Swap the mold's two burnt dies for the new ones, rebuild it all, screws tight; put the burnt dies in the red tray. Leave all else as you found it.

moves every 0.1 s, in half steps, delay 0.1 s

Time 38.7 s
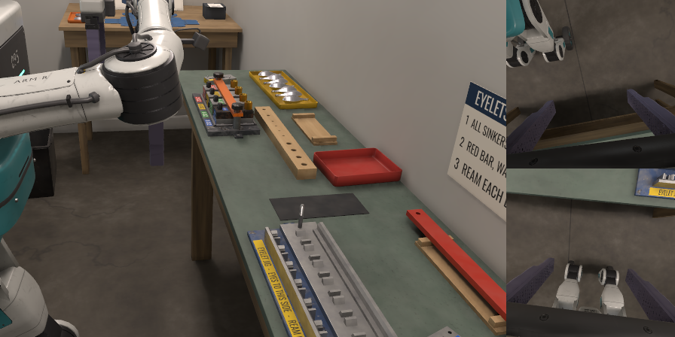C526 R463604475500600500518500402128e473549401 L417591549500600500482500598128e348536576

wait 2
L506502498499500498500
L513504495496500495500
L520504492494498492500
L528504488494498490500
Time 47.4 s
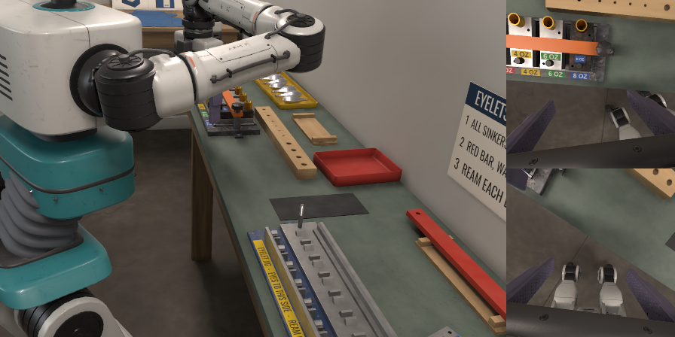C526 R479605526500600501559501419128e528550470 L477607589500600499545499411128e404525582

R579506389498534501460 L535532531502498499460e539532499
R579506389498534501469 L517518515504500498467
R579508389497534499500
R581508388497534499500
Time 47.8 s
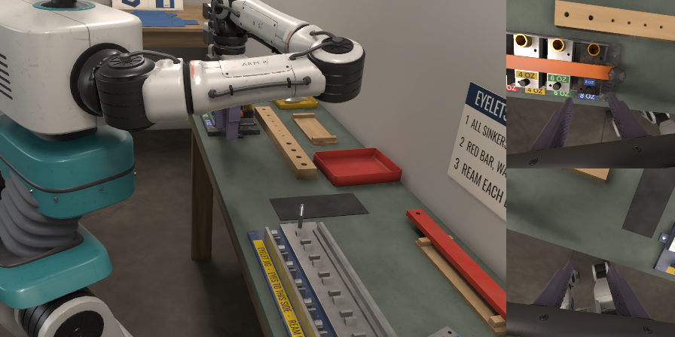C526 R497607502499600501536502407057e538553440 L485613597500600499548500412057e413533582

R582506390497536499500
R582506390498536501500 L501500502
R581508388498534501500
R581508388497534499500
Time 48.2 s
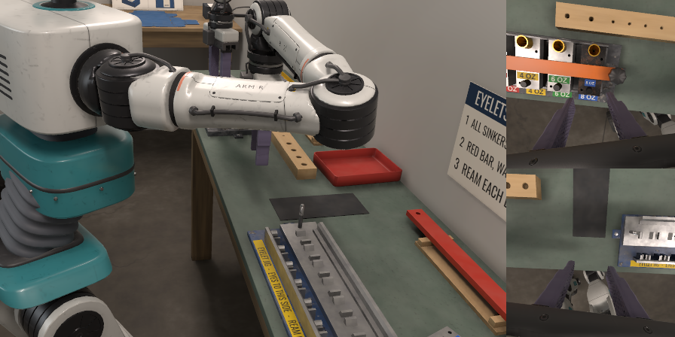C526 R515609478500600501510501400057e535558406 L486613597500600500548500412057e413533582

R580506391497534499500
R582506390497534499500
R582506390497534499500
R582508390497534499500
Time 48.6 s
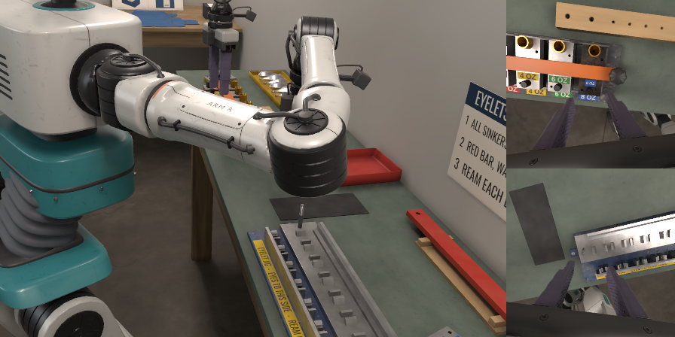C526 R533610453500600501484501401057e521561380 L486613597500600500548500412057e413533582

R582508390499534498500e446508449
R582506390499534498500e457510464
R582506390497534499500e470506476
R582508390497534499500e480500484
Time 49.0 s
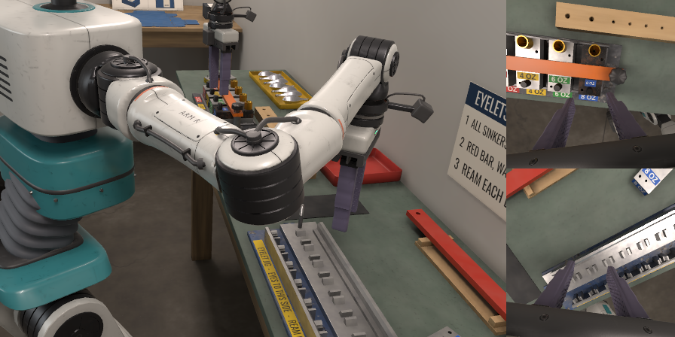C526 R550612428499600501458501409057e508562368 L485613597500600500548500412057e413534582

R584508389499534498500e487500490
R585508391499534498500e499500498
R583508392497536499500e512500508
R579510398497542499500e521500515
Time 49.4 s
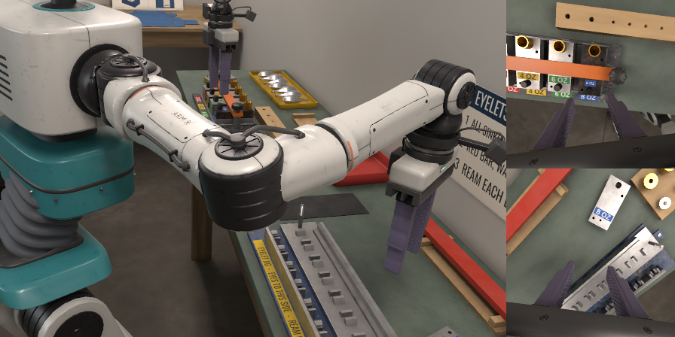C526 R568614404499600501436500423057e505562366 L486613597500600500548500412057e413533582

R574516406498546496500
R564528419498530496500
R551540435497510499500
R535550459
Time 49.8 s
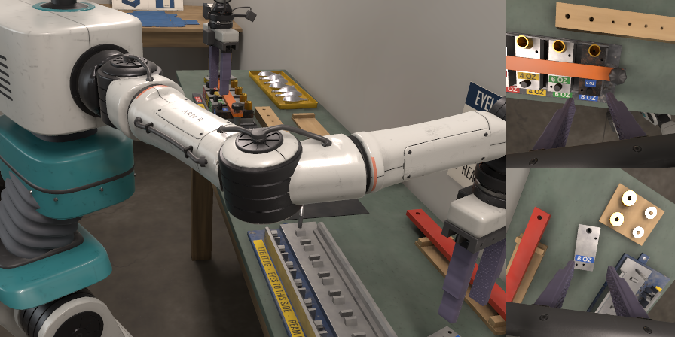C526 R583618382499600501417500445057e510562370 L486613597500600500548500412057e413533582

R520550481
R510532494498500496500
hold
hold
